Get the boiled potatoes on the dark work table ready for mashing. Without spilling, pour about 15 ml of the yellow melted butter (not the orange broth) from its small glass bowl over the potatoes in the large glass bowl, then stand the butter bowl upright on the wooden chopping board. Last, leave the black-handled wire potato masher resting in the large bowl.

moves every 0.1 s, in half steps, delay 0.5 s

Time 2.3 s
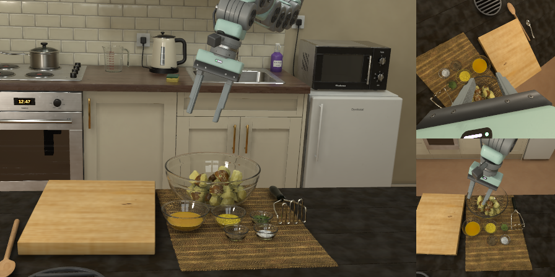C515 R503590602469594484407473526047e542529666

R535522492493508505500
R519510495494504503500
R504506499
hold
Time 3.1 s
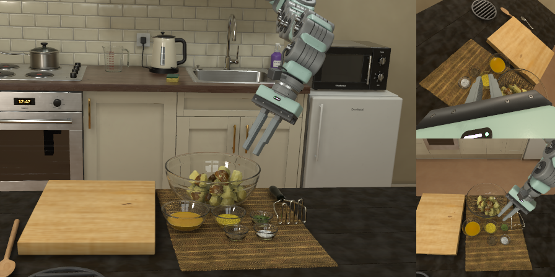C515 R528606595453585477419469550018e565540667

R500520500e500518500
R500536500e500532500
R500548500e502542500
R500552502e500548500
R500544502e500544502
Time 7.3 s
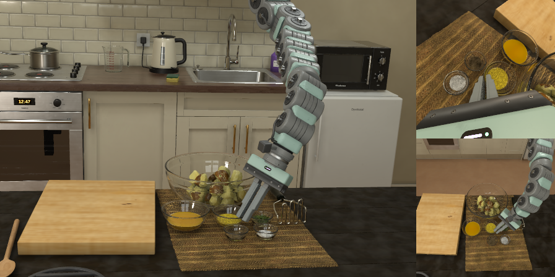C515 R525649594453585477419470551006e565567663

hold
R504498497
R507492495
R511482490
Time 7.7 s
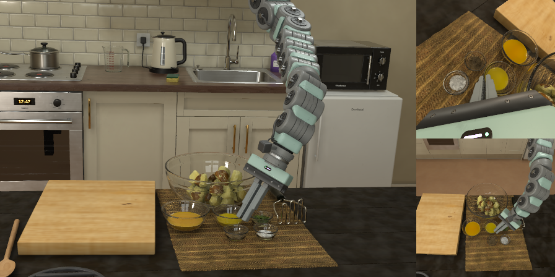C515 R525649594453585477419470551005e565567663

R514474488500498500500
R516468487500492500500
R519464491500486500500e512488512
R518464497500478500500
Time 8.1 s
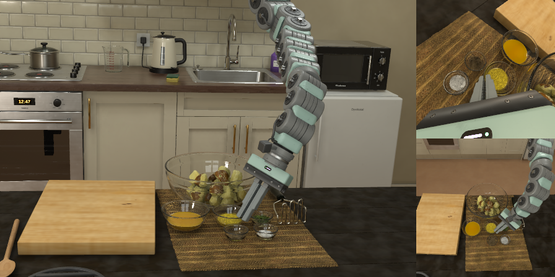C515 R525648594453585477419470551005e565566663

R516464497500472502500
R510466500500468502500
R510464500500466500500
R509462505500466500500e447514545
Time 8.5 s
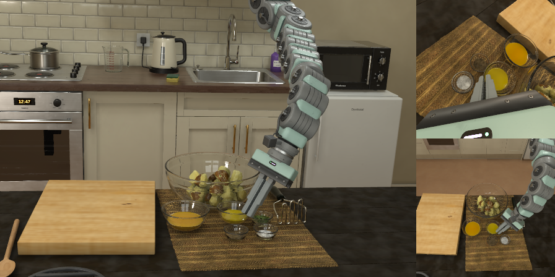C515 R529643591455586475417470548005e567564663

R507460505498464500500
R503460506500464500500
R498464512500466500500e405514528
R498462512500466500500e407512526
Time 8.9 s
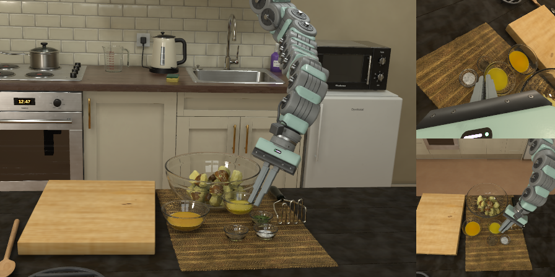C515 R532635591461586466409470530005e563566672

R493464517502466500500e412506521
R492462513502468498500e426498516
R484478511502474500500e444496515
R488490510502482498500
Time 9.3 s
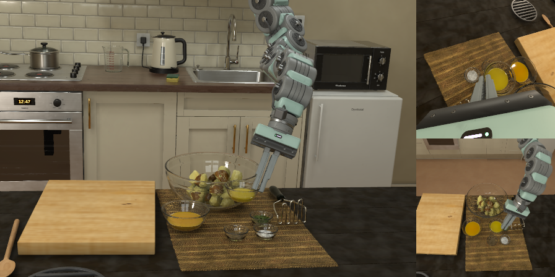C515 R533627593470585457405469506005e547568680

R492486503500488500500
R494496501
hold
R498500500500500500500
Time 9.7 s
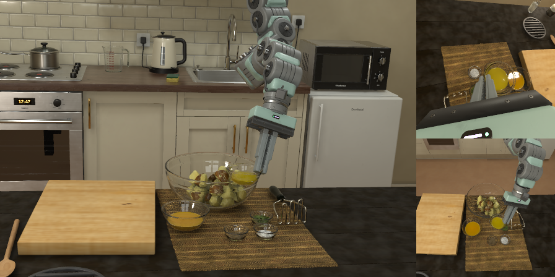C515 R533619596481585452406469483005e532568684

hold
hold
hold
hold
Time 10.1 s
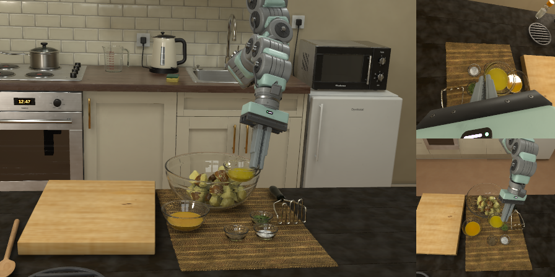C515 R532616597485585450408470476005e528567685

hold
hold
hold
hold
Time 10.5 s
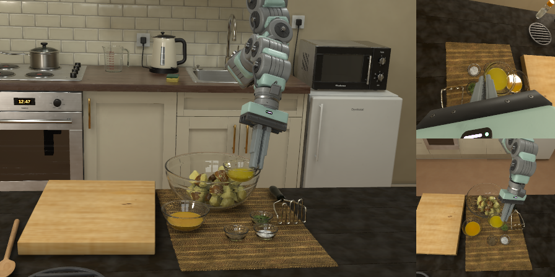C515 R532616597485585450408470475005e528567685

B495500500
B484500500
B469500500
B456499500
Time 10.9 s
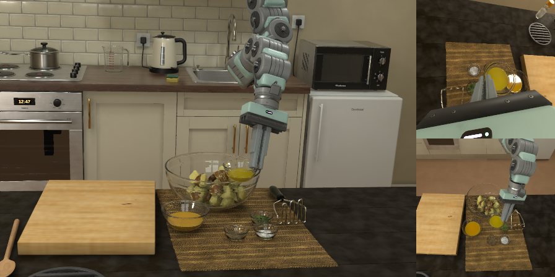C515 R532616597485585450408470476005e528567685

B447499500
B443499500
B445500500
B452500500
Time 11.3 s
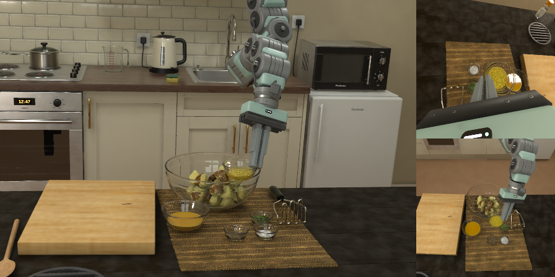C515 R531616601485586450408470476005e527567692

B463500500
B477500500
hold
R501496496
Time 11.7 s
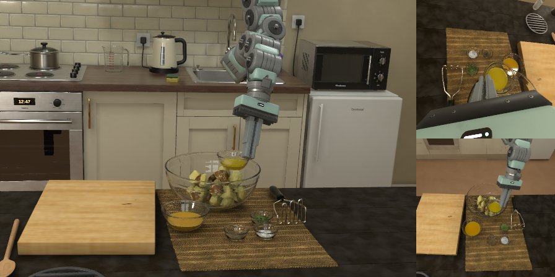C515 R527616624485586450408470476005e524567715

hold
hold
hold
hold
